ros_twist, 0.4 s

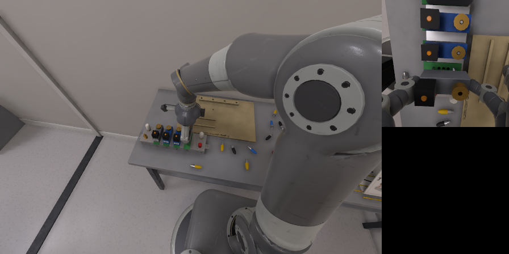R 391 282 126, 0 0 -100, 100 7 0, 74, tips 0 -50 176, 30 99 175, 0 47 178, -30 96 176. Camera 10 174 731, 55 14 -83, 24 -97 0

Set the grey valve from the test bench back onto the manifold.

twist: {linear: {x: 0.000, y: 0.000, z: -0.032}, angular: {x: 0.00, y: 0.00, z: 0.00}}
gripper: {position: 0.059}
thumb: {thumb_x: 0.000, thumb_y: 0.000, thumb_z: 0.000}
index: {index_x: 0.000, index_y: 0.000, index_z: 0.000}
middle: {middle_x: 0.000, middle_y: 0.000, middle_z: 0.000}
ring: {ring_x: 0.000, ring_y: 0.000, ring_z: 0.000}
